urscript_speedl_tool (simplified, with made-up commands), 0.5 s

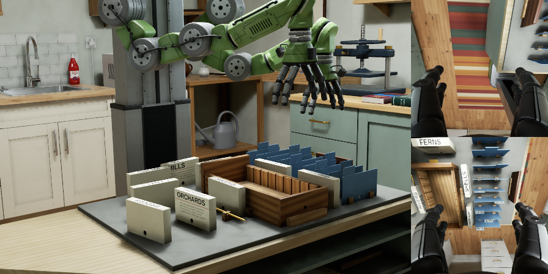R 251 178 1458, 1 100 0, 82 0 58, 126, tips 18 -74 147, 18 74 147, -18 74 147, -18 -74 147. L 387 258 1807, 0 100 0, -82 0 -58, 126, tips 18 74 147, 18 -74 147, -18 -74 147, -18 74 147. Base. Camera 446, -1 19 98, 100 3 0

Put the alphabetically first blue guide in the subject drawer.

right: speedl(in_tool([0.270, 0.062, 0.087, 0.00, 0.00, 0.00]), a=5)
right: rq_move(0)
right: set_thumb([0.000, 0.000, 0.000])
right: set_index([0.000, 0.000, 0.000])
right: set_middle([0.000, 0.000, 0.000])
right: set_ring([0.000, 0.000, 0.000])
left: speedl(in_tool([-0.001, 0.000, 0.000, 0.00, 0.00, 0.00]), a=5)
left: rq_move(0)
left: set_thumb([0.000, 0.000, 0.000])
left: set_index([0.000, 0.000, 0.000])
left: set_middle([0.000, 0.000, 0.000])
left: set_ring([0.000, 0.000, 0.000])
set_base([0.000, 0.000, 0.000])
